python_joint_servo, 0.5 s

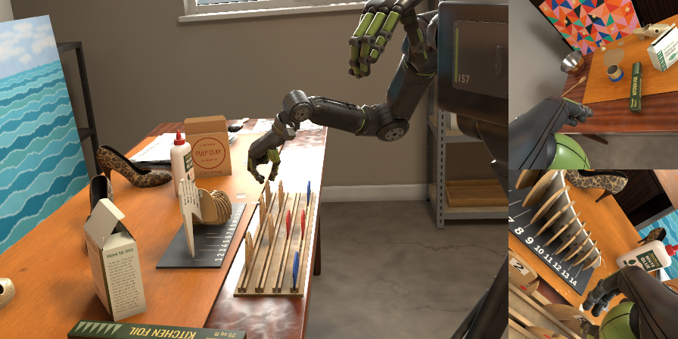R joints -6 36 13 113 12 -85 25, 388 -478 101, -13 -16 -98, 87 -50 -3, 12, tips 15 33 124, 23 60 126, 6 60 125, -10 40 66, -22 39 59. L joints 114 50 -76 114 84 -98 63, 443 184 484, 0 0 -100, -100 0 0, 96, tips 15 12 123, 21 -106 124, 4 -106 125, -13 -107 122, -28 -104 102. Torso joints 456. Base. Camera 967 943 625, -34 -89 -31, -92 38 -8
right.servo_j([-0.097, 0.637, 0.235, 1.971, 0.217, -1.488, 0.443])
right.gripper.move(0.012)
right.move_thumb(0.015, 0.033, 0.124)
right.move_index(0.023, 0.060, 0.126)
right.move_middle(0.006, 0.060, 0.125)
right.move_ring(-0.010, 0.040, 0.066)
right.move_little(-0.022, 0.039, 0.059)
left.servo_j([1.998, 0.865, -1.321, 1.982, 1.474, -1.703, 1.093])
left.gripper.move(0.096)
left.move_thumb(0.015, 0.012, 0.123)
left.move_index(0.021, -0.106, 0.124)
left.move_middle(0.004, -0.106, 0.125)
left.move_ring(-0.013, -0.107, 0.122)
left.move_little(-0.028, -0.104, 0.102)
torso.move(0.456)
base.move(0.000, 0.000, 0.000)

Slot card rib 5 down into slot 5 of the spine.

right.servo_j([-0.113, 0.619, 0.223, 1.941, 0.195, -1.440, 0.447])
right.gripper.move(0.000)
right.move_thumb(0.015, 0.040, 0.124)
right.move_index(0.024, 0.052, 0.125)
right.move_middle(0.006, 0.051, 0.125)
right.move_little(-0.021, 0.039, 0.059)
